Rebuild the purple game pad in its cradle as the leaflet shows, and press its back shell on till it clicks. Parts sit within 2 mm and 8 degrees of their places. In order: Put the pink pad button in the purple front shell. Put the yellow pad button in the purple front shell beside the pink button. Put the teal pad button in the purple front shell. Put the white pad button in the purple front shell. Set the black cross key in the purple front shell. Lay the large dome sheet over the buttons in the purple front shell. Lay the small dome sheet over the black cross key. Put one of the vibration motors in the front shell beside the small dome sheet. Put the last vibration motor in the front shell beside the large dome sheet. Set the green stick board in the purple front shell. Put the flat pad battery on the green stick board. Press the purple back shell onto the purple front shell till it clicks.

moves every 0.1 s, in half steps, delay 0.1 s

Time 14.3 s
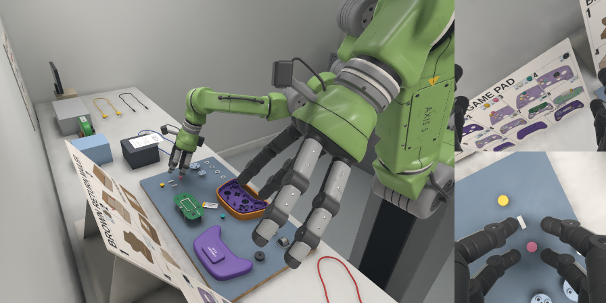C530 R461635459463593495485500599021t518481647i518518647m482518647r482482647e561578471 L515550313440576474495529596126t518574647i518426647m482426647r482574647e584570351

hold
hold
hold
R503512500
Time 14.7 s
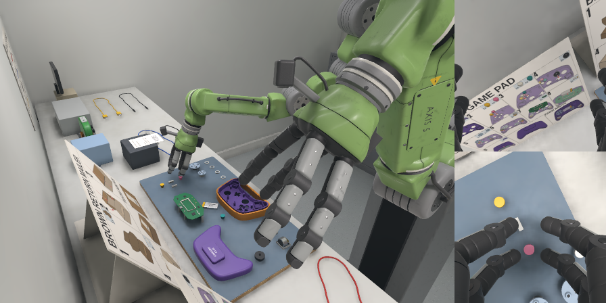C530 R461635459463593495485500599021t518481647i518518647m482518647r482482647e561578471 L515550313440576474495529596126t518574647i518426647m482426647r482574647e584570351

R503526500
R503528500
R503520500500500500500
R503514500
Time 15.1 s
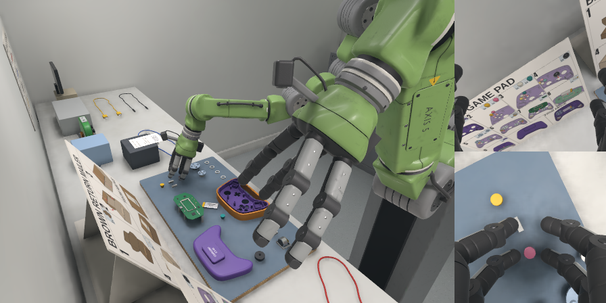C530 R461641459463593495485500599021t518481647i518518647m482518647r482482647e561579471 L515550313440576474495529596126t518574647i518426647m482426647r482574647e584570351

R503508500
R502504501
hold
Rr500499500
hold
Rt500503500i500497500m500497500r500502500
R503504500t500505500i500495500m500495500r500504500
